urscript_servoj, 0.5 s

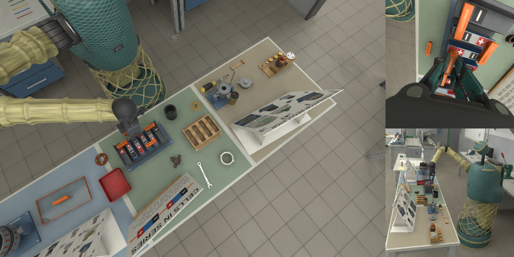R joints 131 42 52 116 110 80 -24, 649 -206 137, -1 -17 -99, 100 -8 0, 15. Torso joints 491. Base. Camera 1000 -150 960, -23 20 -95, 64 77 1
servoj([2.2802, 0.7314, 0.9069, 2.0209, 1.9140, 1.3933, -0.4272])
rq_move(220)
set_torso([0.491])
set_base([0.000, 0.000, 0.0000])

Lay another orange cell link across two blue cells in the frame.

servoj([2.2714, 0.7294, 0.9011, 2.0269, 1.9041, 1.3809, -0.4190])
rq_move(255)
set_base([0.000, 0.000, -0.0001])
